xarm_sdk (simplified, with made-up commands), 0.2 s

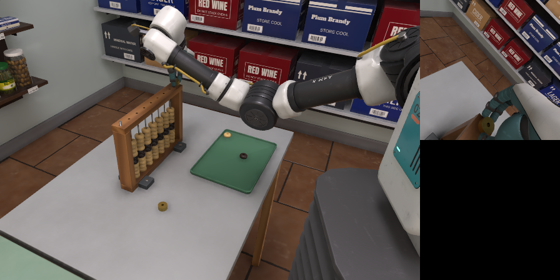R 509 -541 230, 0 1 -100, -8 -100 -1, 22, tips 14 28 124, 24 65 125, 7 66 125, -10 40 59, -22 40 54. Base. Camera 340 381 650, 4 -82 -57, -100 -8 4
arm.set_servo_cartesian([508.8, -541.2, 230.5, -179.7, 0.2, -4.4])
arm.set_gripper_position(198)
arm.move_thumb(14.0, 28.3, 124.0)
arm.move_index(23.9, 65.5, 125.5)
arm.move_middle(6.5, 65.8, 125.5)
arm.move_ring(-9.6, 39.9, 59.2)
arm.move_little(-21.5, 40.0, 53.8)
base.move(0.0, 0.0, 0.0)

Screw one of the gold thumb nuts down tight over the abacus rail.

arm.set_servo_cartesian([508.1, -541.0, 230.5, -179.6, 0.2, 12.6])
arm.set_gripper_position(230)
arm.move_thumb(14.3, 26.1, 123.9)
arm.move_index(23.7, 67.0, 125.3)
arm.move_middle(7.1, 67.0, 125.2)
arm.move_ring(-9.7, 39.9, 59.3)
arm.move_little(-21.3, 40.0, 54.1)
